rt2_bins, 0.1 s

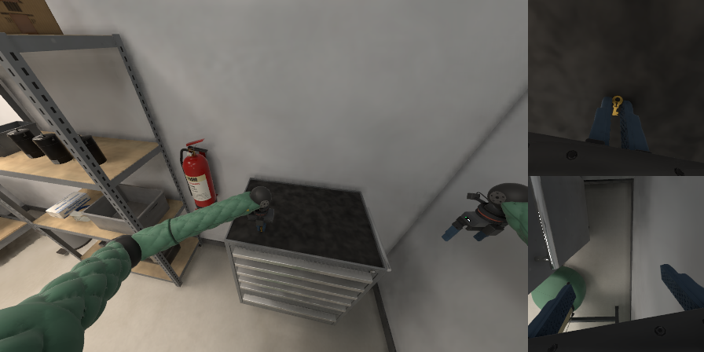R 518 -744 1100, 0 0 -100, 0 -100 0, 110. L 652 8 972, 0 0 -100, -13 -99 0, 13. Base. Head 0 38. Camera 147 -6 1688, 78 0 -62, 0 -100 0

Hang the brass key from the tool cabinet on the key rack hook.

0 128 128 128 128 128 128 0 128 128 129 130 139 128 232 128 128 128 128 128
